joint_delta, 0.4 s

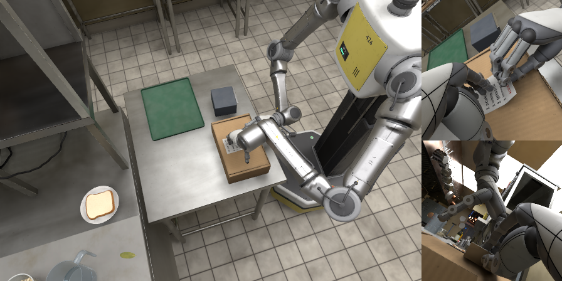R joints 27 18 -85 87 -77 -73 115, 510 87 117, 85 25 -47, 47 8 88, 2, tips 17 41 133, 24 59 135, 6 59 134, -12 57 130. L joints 40 48 -53 116 64 -70 -9, 547 144 127, -5 19 -98, -26 94 20, 99, tips 9 6 134, 25 -108 136, 7 -110 135, -11 -109 132. Torso joints 882. Base. Camera 717 644 1190, -4 -47 -88, -98 17 -5

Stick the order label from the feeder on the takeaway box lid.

R501500501498501501501507t499495500i500503500m500502500r500503500 L484496490500482509500499t500500500m500502500r500500500 B500500500
